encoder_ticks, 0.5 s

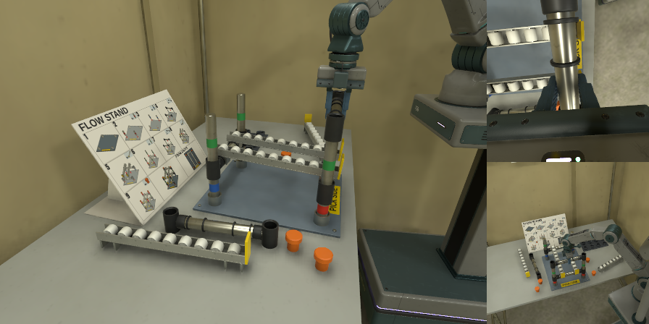R joints -31 41 6 84 -5 56 138, 538 336 1012, 0 -1 -100, -99 16 0, 27. Torso joints 590. Base. Camera 672 1102 1227, 13 -89 -43, -99 -14 0
1694,2512,2119,3005,1988,2681,3621,27,590,0,0,2048

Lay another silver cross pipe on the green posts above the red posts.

1692,2530,2116,3009,1988,2659,3621,0,589,0,0,2048
